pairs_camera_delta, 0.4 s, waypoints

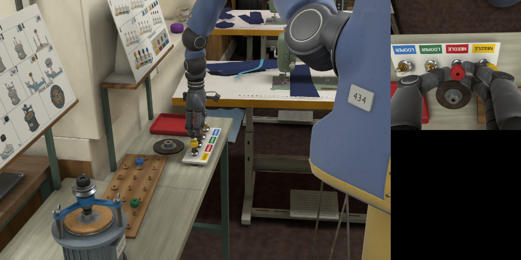R 10 8 1932, 4 90 44, -31 43 -85, 17, tips 0 -20 175, 15 21 177, -15 19 177. Base. Camera 936, -4 -90 -44

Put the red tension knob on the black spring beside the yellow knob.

position x=+3 y=+2 z=+0 rotation rx=+2.4 ry=+42.2 rz=+20.7 grip=-15 thumb thumb_x=+0 thumb_y=+21 thumb_z=-10 index index_x=+0 index_y=-17 index_z=-6 middle middle_x=+0 middle_y=-16 middle_z=-6 | base forward=+0 left=+0 turn_left=+0.0
